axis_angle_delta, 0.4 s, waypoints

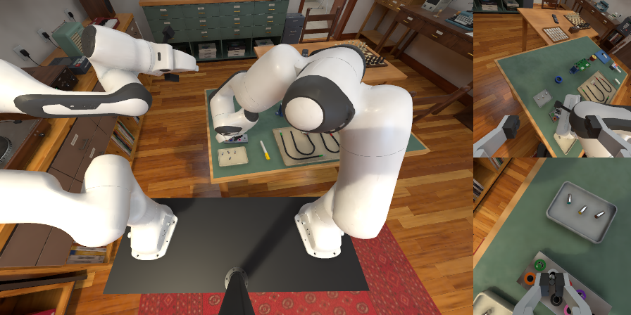R 488 27 47, 41 32 -86, 62 -79 0, 7. L 510 184 383, 61 -58 -55, -49 -81 32, 80. Camera -94 0 701, 54 -1 -84, -1 -100 0

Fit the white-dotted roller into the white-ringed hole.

right position: 0.1 -0.1 -0.3; rotation: -0.42 -0.21 -0.88 0.2; gripper: 0.0
left position: 0.0 -0.1 0.0; rotation: 0.56 0.64 -0.53 0.1
